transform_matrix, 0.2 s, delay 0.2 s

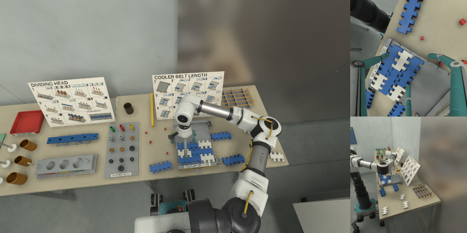R 393 -93 65, -19 0 -98, 98 -1 -19, 126, tips 0 -70 200, 60 35 199, -60 35 200. Base. Head -6 60. Camera 69 -15 995, 49 -5 -87, -10 -99 0
matrix: 0.011 0.983 -0.185 0.393 1.000 -0.011 0.000 -0.093 -0.003 -0.185 -0.983 0.065; gripper: 0.126; thumb: 0.000 -0.070 0.200; index: 0.060 0.035 0.199; middle: -0.060 0.035 0.200
base: 0.000 0.000 0.000
head: -0.100 1.050

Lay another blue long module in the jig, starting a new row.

matrix: 0.043 0.984 -0.175 0.326 0.999 -0.043 0.005 -0.017 -0.003 -0.175 -0.985 0.068; gripper: 0.155; thumb: 0.000 -0.084 0.200; index: 0.073 0.042 0.199; middle: -0.072 0.042 0.200
